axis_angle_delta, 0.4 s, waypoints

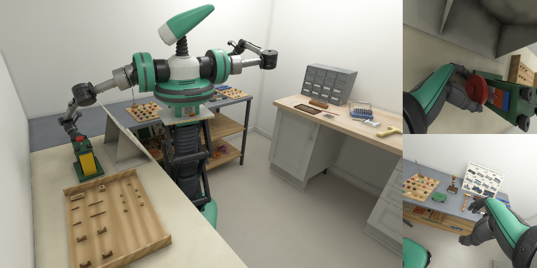R 370 -444 1242, -3 34 -94, 100 8 0, 72, tips 15 3 124, 24 91 126, 6 90 125, -10 41 66, -21 39 60. L 93 574 918, -96 5 -29, -18 67 72, 76, tips 16 4 125, 22 -88 126, 6 -87 126, -10 -43 56, -22 -42 51. Base. Camera -1166 377 1631, 81 -34 -48, -38 -92 2

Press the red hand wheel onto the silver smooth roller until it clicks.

right position: 0.0 0.0 0.0; gripper: 7.3; thumb: 0.0 0.0 0.0; index: 0.0 0.0 0.0; middle: 0.0 0.0 0.0; little: 0.0 0.0 0.0
left position: 0.0 0.1 0.3; rotation: 1.00 0.04 0.05 0.7; gripper: 6.2; thumb: 0.0 -3.5 0.0; index: -0.1 1.8 -0.1; middle: 0.0 1.8 -0.3; ring: 0.0 0.0 0.0; little: 0.0 0.0 0.0
base: 0.0 0.0 0.0
